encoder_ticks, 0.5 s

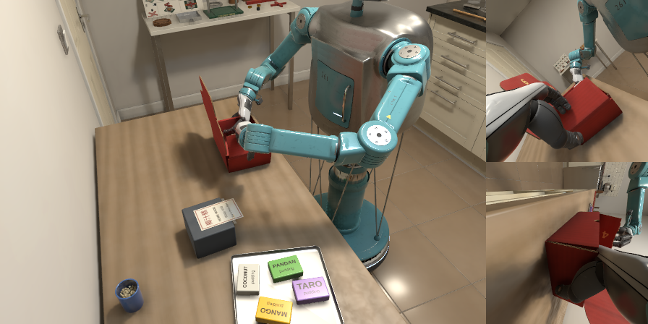R joints 19 40 -34 129 21 -52 -42, 488 -150 27, 77 -16 -62, 20 98 0, 14, tips 15 32 125, 21 61 125, 4 61 125. L joints 76 34 -62 73 120 -74 -69, 528 95 115, -5 -35 -94, 13 93 -35, 50, tips 15 -15 124, 21 -79 125, 4 -81 126. Torso joints 283. Base. Camera 896 910 769, -31 -72 -62, -90 44 -6
2269,2501,1665,3515,2287,1456,1573,14,15,32,125,21,61,125,4,61,125,2909,2433,1342,2884,3417,1208,1265,50,15,-15,124,21,-79,125,4,-81,126,283,0,0,2048

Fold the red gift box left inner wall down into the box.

2245,2499,1664,3501,2253,1493,1565,13,14,33,125,21,61,126,4,61,125,2858,2374,1343,2882,3395,1275,1257,49,14,-15,124,21,-79,125,4,-79,126,283,0,0,2048
